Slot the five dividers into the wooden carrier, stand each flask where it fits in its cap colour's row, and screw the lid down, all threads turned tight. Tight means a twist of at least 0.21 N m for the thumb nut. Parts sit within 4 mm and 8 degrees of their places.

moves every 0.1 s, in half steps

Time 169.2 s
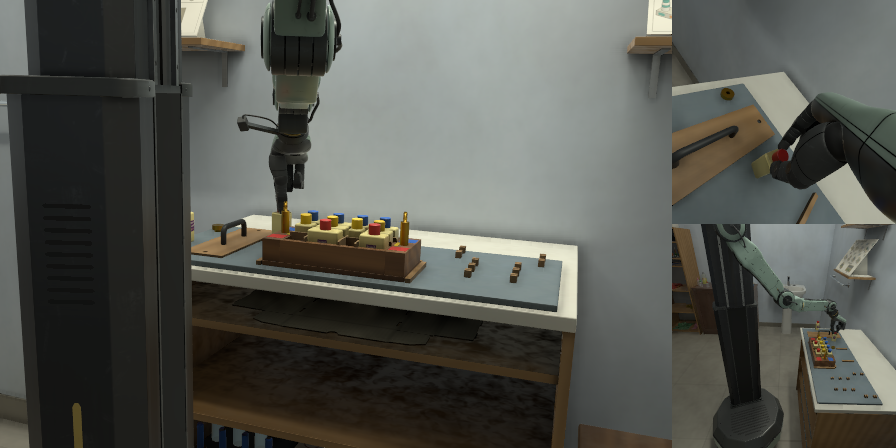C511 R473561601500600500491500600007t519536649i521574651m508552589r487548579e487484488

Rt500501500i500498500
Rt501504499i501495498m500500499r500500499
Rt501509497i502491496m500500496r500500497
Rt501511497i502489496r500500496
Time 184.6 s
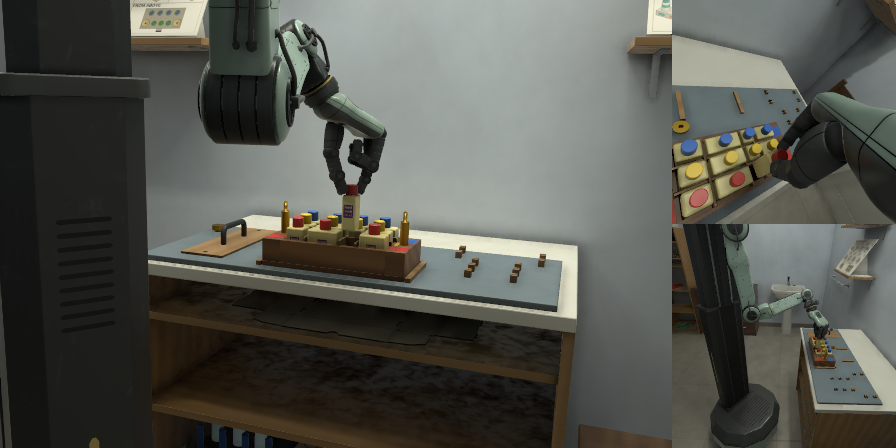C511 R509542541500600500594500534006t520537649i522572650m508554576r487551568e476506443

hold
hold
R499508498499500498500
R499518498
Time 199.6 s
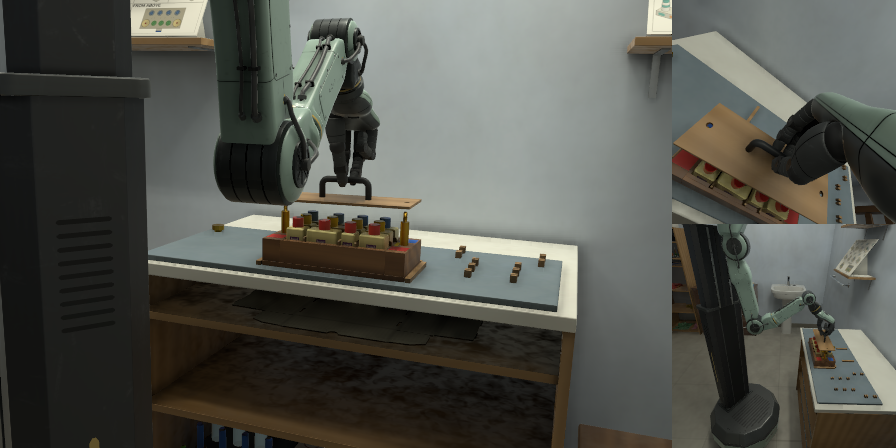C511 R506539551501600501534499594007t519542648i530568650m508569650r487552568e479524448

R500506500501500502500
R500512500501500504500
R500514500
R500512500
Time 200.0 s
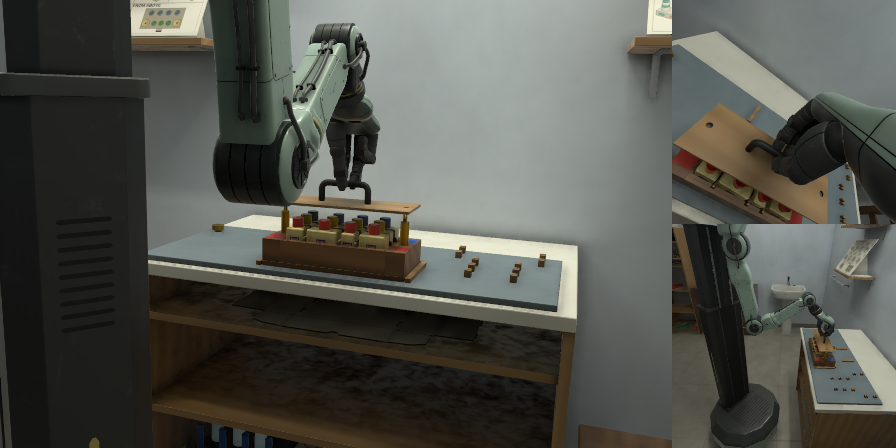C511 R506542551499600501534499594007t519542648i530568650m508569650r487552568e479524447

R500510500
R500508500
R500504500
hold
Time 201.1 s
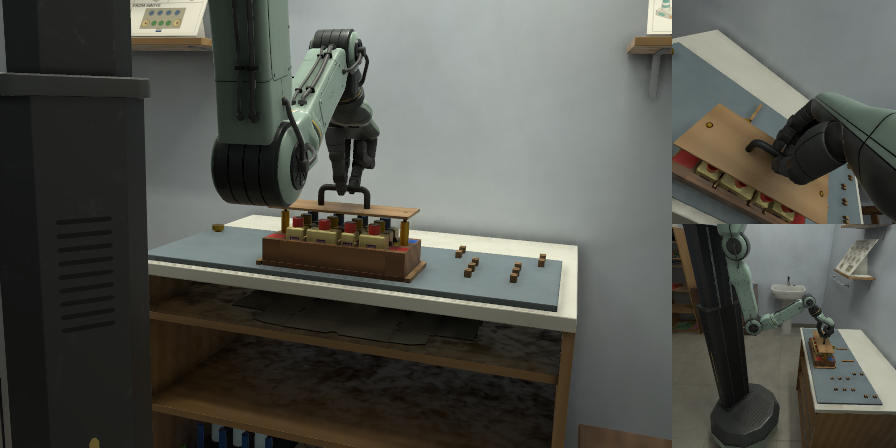C511 R506543552499600501534499594007t519542649i530568650m508569650r487552568e479524446

hold
R500506500
R500514500
R499516498
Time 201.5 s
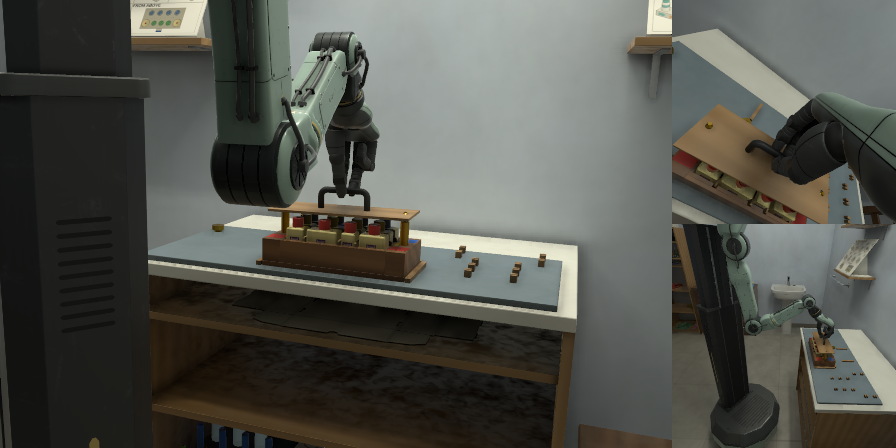C511 R506545552499600501534499594007t519542649i531568650m508569649r487552568e479524446

R499512498
R500506500
hold
hold
Rt501507498i499496499m500497499
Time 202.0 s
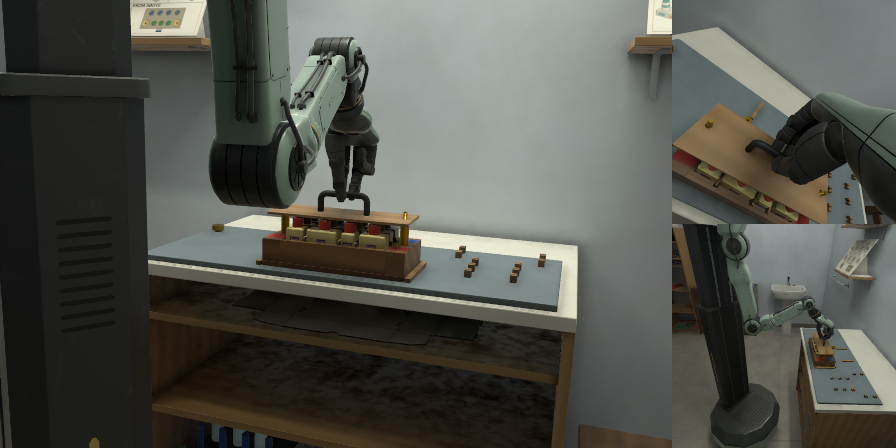C511 R506547552499600501534499594007t519542649i531568650m508569649r487552568e478524445

R500502500t500499500i500499500m500499500
Ri500501500m500501500
hold
Rt500500499i500501500m500501500
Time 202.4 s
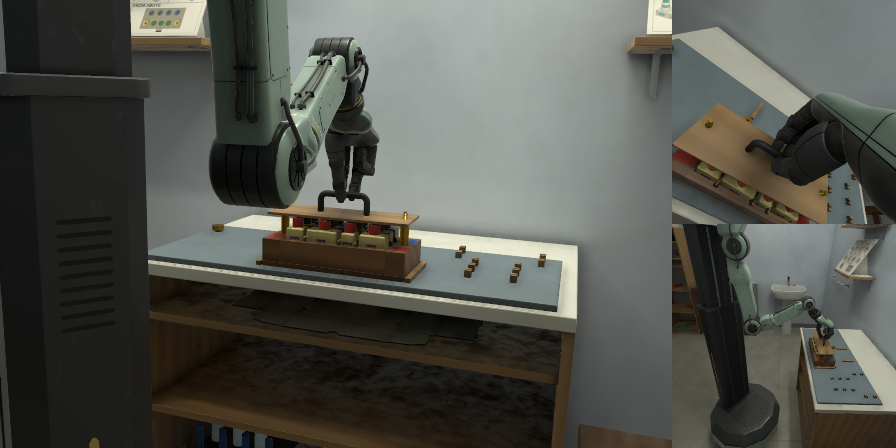C511 R506547552499600501534499594010t519540649i531569650m508570650r487552568e478524445

Rt500499500i500501500m500502500
Rt500495500i500506500m500505500r500500501
Rt500492500i500510500m500509500r500498505
Rt500490500i500511500m500511500r500499506
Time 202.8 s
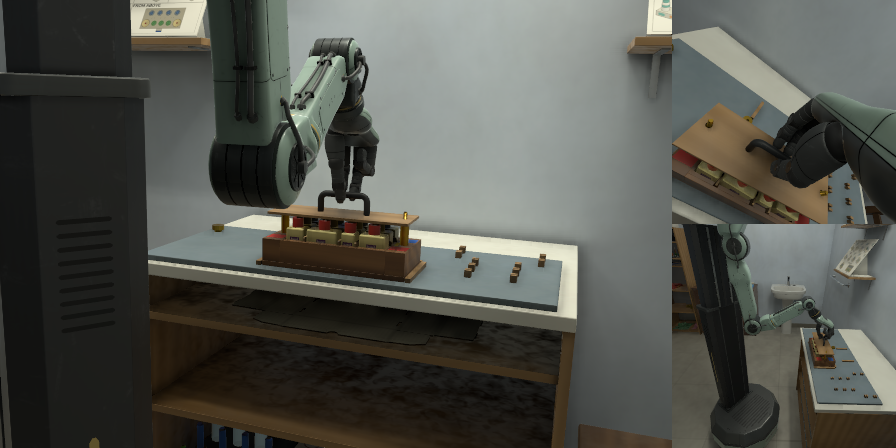C511 R506547552499600501534499594019t519536649i531575650m508575650r487551569e478524445

Rt500492500i500509500m500509500r500499506
Rr500499506
Rr500499505
Rr500499504
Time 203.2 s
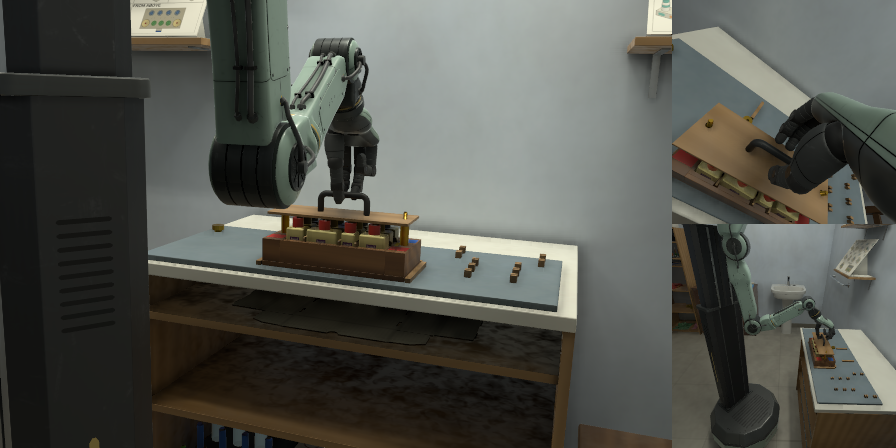C511 R506547552499600501534499594036t519529649i531583650m508584650r487549577e478524445

hold
Rr500499502
hold
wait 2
R499488502501498502500
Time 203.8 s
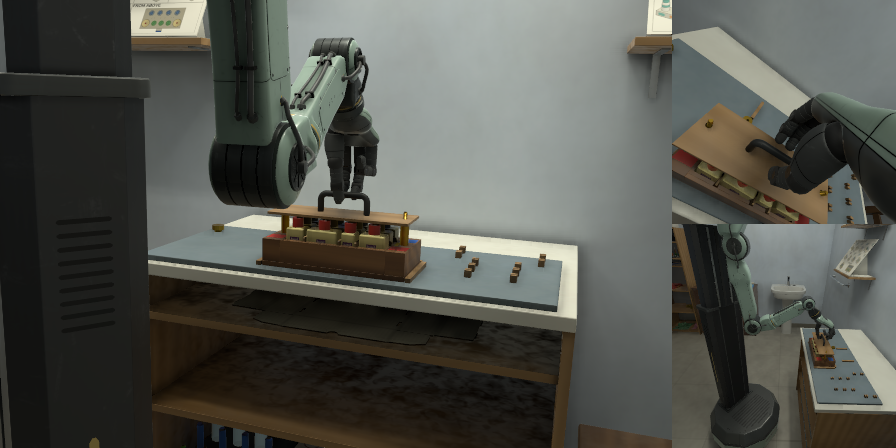C511 R506547552499600501534499594036t519528649i531584650m508584650r487548580e478524445

R497468505501494502500
R496462516500484500500
R494476533499468498500
R491492544499454498500
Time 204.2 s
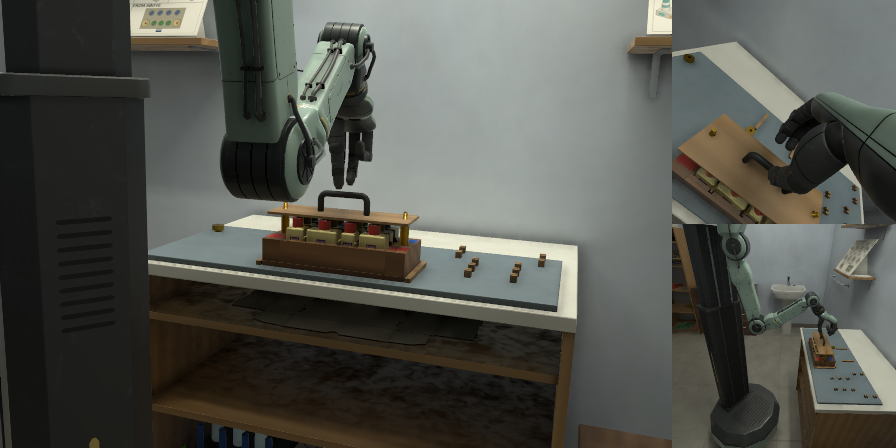C511 R504540557499600501516499599036t519528649i531584650m508584650r487548580e481523451

R487502553500446500500
R486512555500444500500
R486518555500444500500
R484524556500442500500
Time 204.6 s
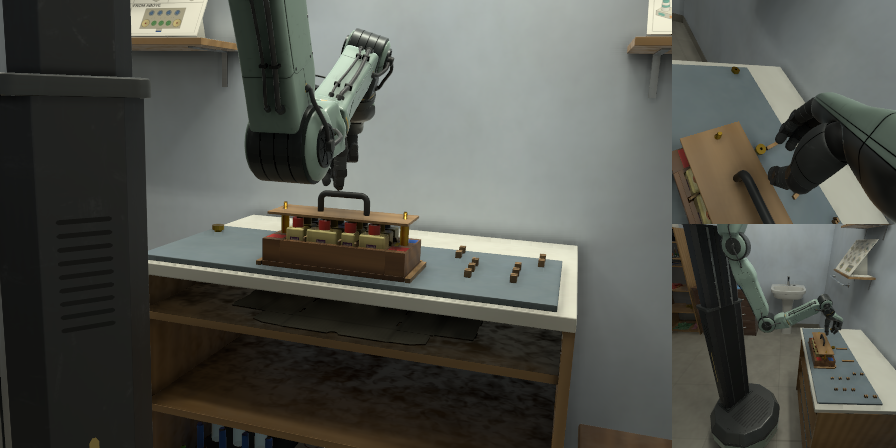C511 R501543569500600500473500596036t519528649i531584650m508584650r487548580e486519464

R484530558500442500500
R487538553502446499500
R488546547502452499500
R490554540501458502500
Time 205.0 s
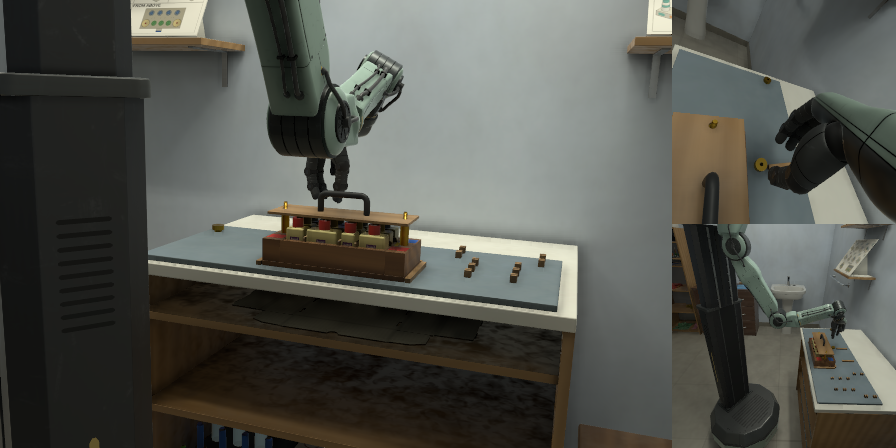C511 R498553580500600499437501578036t519528649i531584650m508584650r487548580e492512479

R493564529501470502500
R496572516502484499500
R497562505502494499500
R498544501502498499500
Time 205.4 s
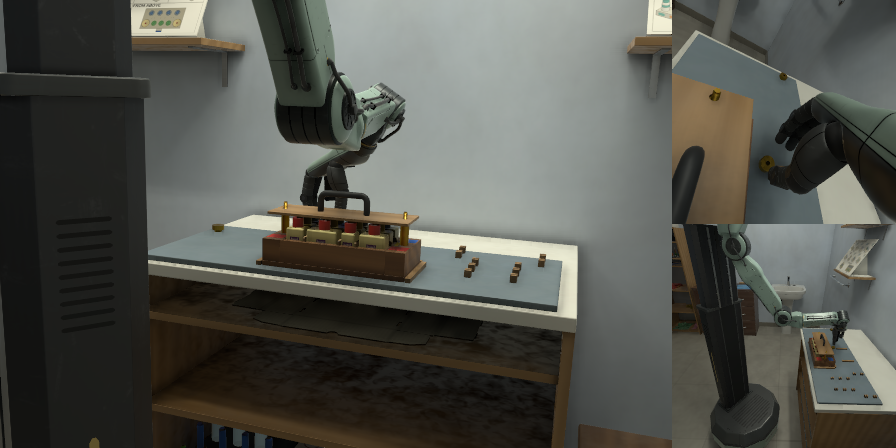C511 R497566584500600499429500570036t519528649i531584650m508584650r487548580e494508485

R499524498
hold
hold
hold
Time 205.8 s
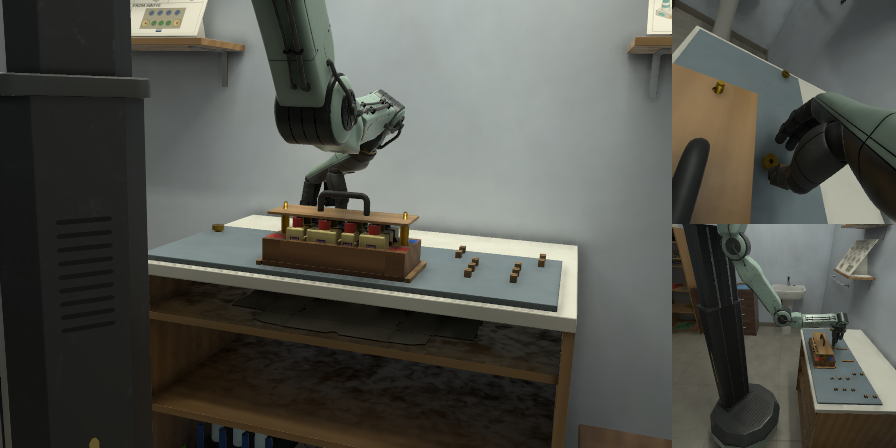C511 R497568583500600500428500570036t519528649i531584650m508584650r487548580e494508485

R500512500
R501524502
R501530502
R501532502
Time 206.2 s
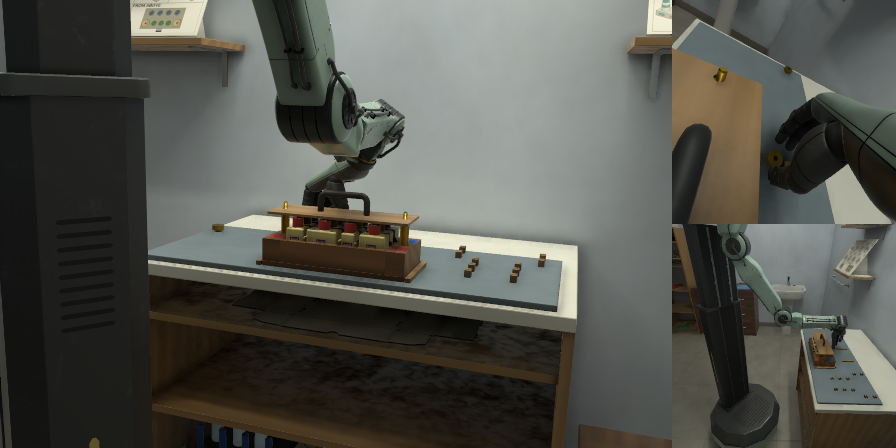C511 R497574584500600500428500570036t519528649i531584650m508584650r487548580e494508485

R500528500
R502518499
R501508498
hold
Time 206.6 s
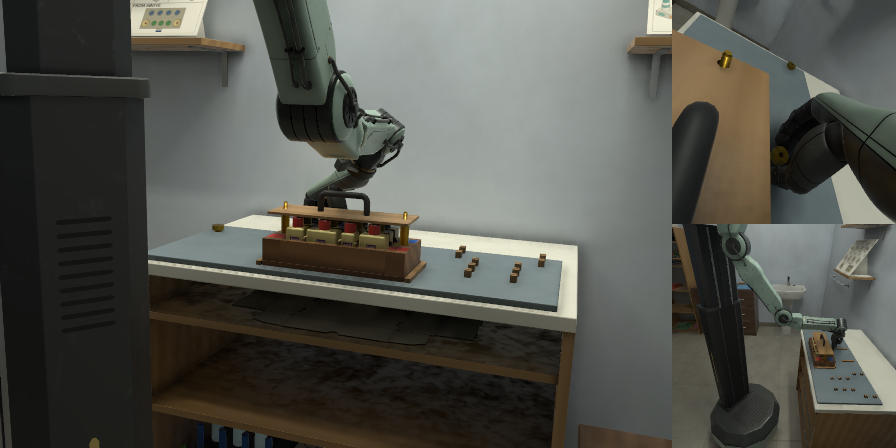C511 R498577584500600500428500570036t519528649i531584650m508584650r487548580e494507486

hold
R500500500
Rt501502500i500498500m500498500
Rt501505500i500494500m500495500
hold
Rt500505500i500494500m500495500
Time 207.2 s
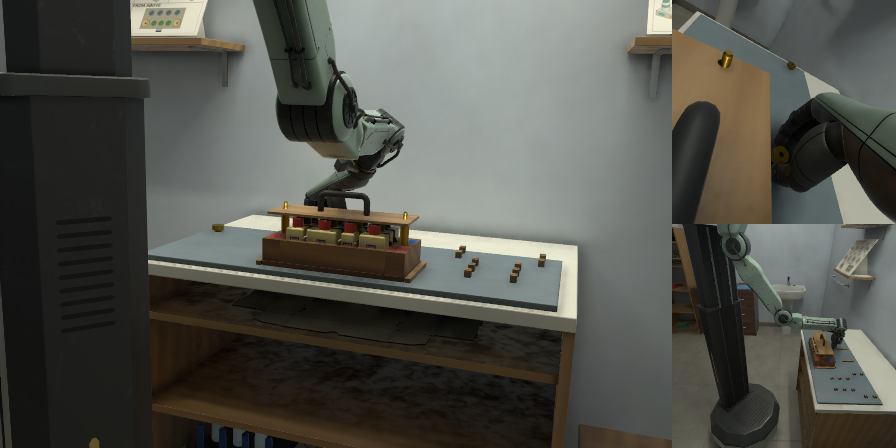C511 R498577584500600500428500570028t520532649i531579650m508580650r487548580e494507486

Rt500504500i500494500m500495500
Rt500504500i500494500m500495500
Rt500499500i500499500m500495500
Rm500495500
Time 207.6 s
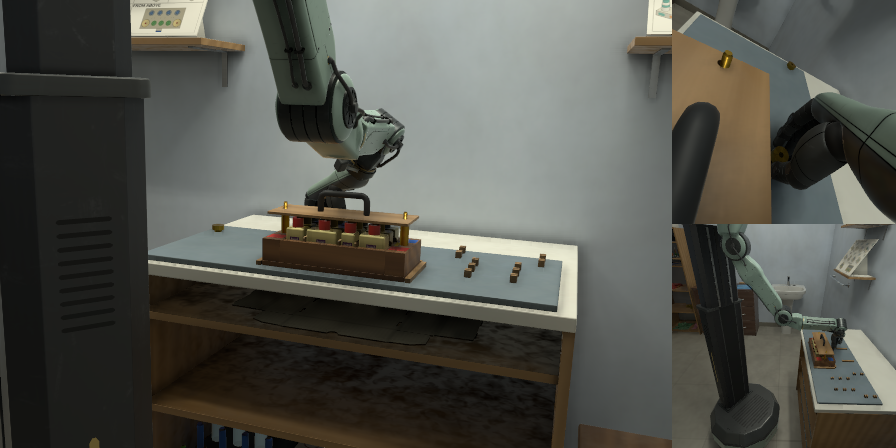C511 R497577584500600500428500570021t520534649i531575651m508575650r487548580e494507486

Rt500504499i499496499m500499499
Rt501511497i499493498m500498498r500501497
R500498500t501512497r500500496
R500478500t501512497i499494498m500497498
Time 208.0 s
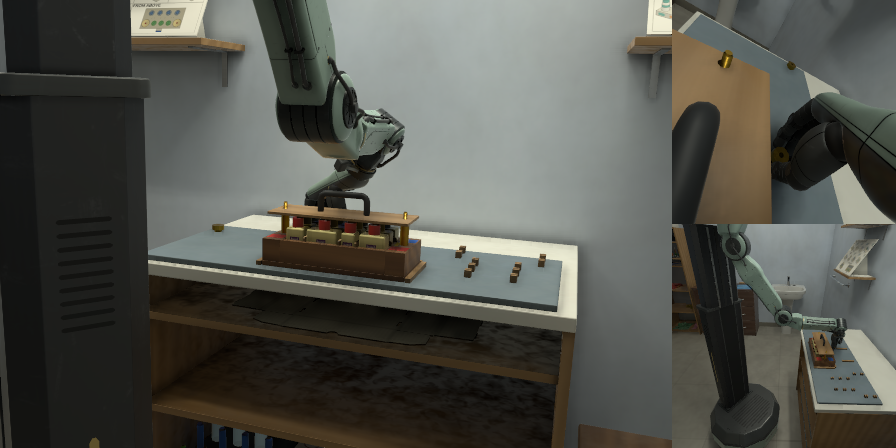C511 R498577584500600500428500570020t519535648i531574650m508574649r487549578e494507486

R498454499i499493498m499496499r500500496
R495434495500502500500
R491420488t502512498m500495499r500500497
R479420477500506500500t502514497i498492498m500495498r500501497
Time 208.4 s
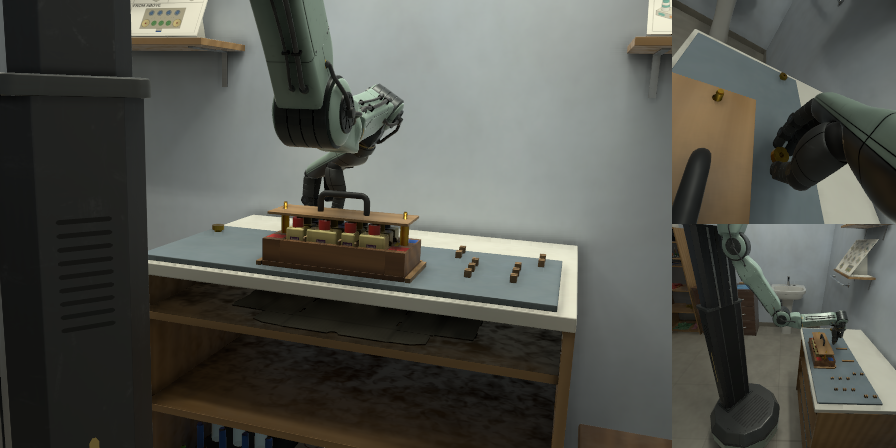C511 R496563582500600501429500571019t519536648i531574650m508574650r487549574e493509483

R467428463498508501500t502515496i498491497m500494497r500501497
R459434453498510501500r500501497
R452442444498512501500t502515496r500501497
R447454442498514501500r500501497
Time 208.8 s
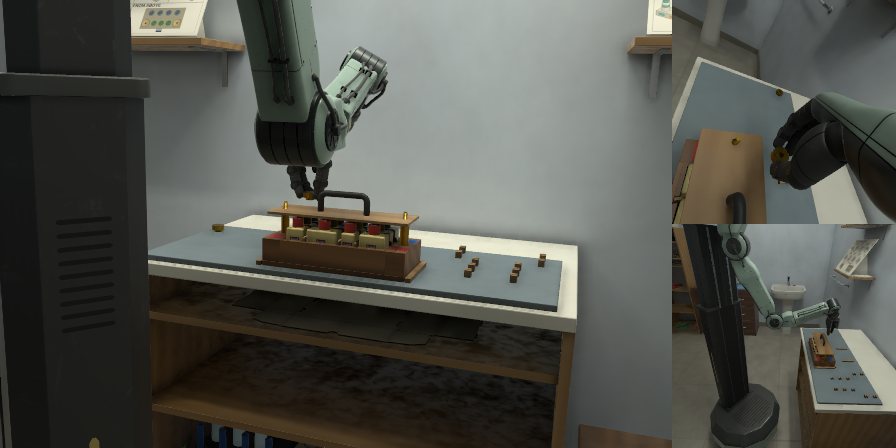C511 R488548572501600501435500576018t519536649i531574650m508573649r487550570e487516473

R450468445499514502500
R459488453499510502500r500502499
R473510468498506501500
R485518483498504501500
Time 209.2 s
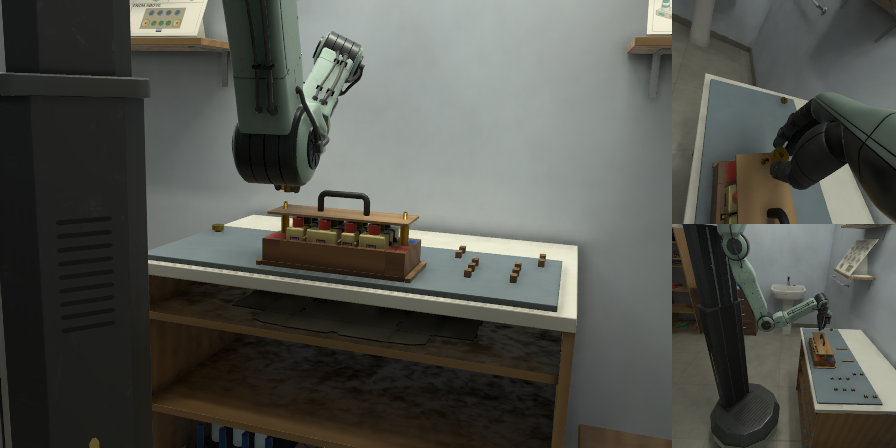C511 R479545562500600501442500581018t519536649i531574650m508573649r487552568e482520463

R495512495
hold
hold
hold
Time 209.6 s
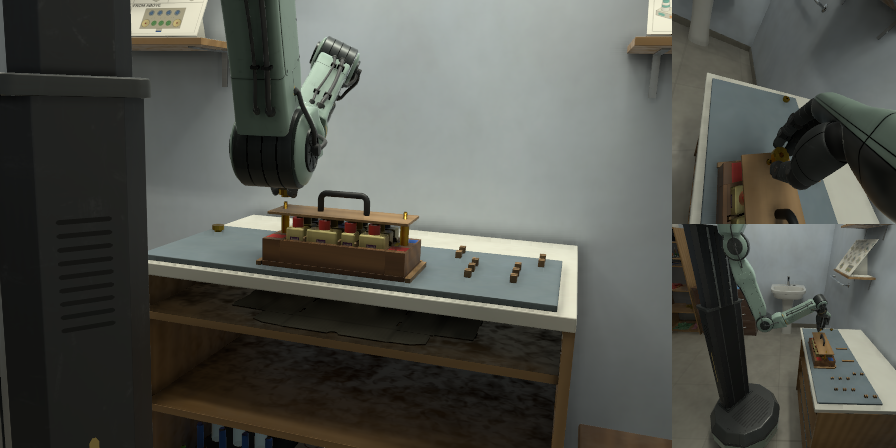C511 R478547562500600500443500582018t519536649i531574650m508573649r487552568e482520461

R499502498
R499506498
R501508498500506500500
R501508498500514500500
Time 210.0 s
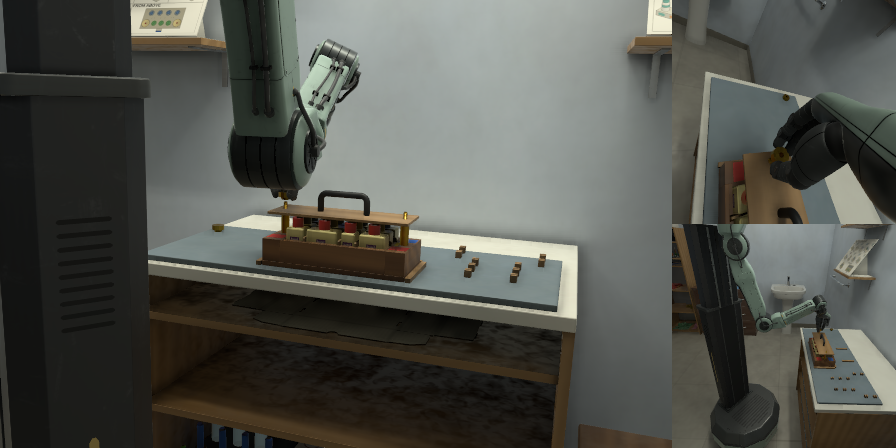C511 R478548561500600500445500584018t519536649i531574650m508573649r487552568e481521460

R499508498500526500500
R498508499500536500500
R498506501500546500500
R500506500500554500500
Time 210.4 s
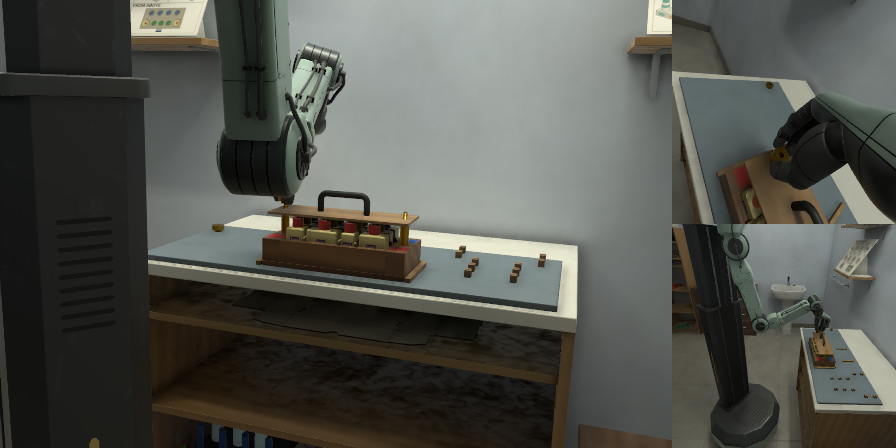C511 R478550561499600500474500596018t519536649i531574650m508573649r487552568e479522455

R500506500502558499500
R499506498501560498500
R498502501499556498500
R498500501500550500500
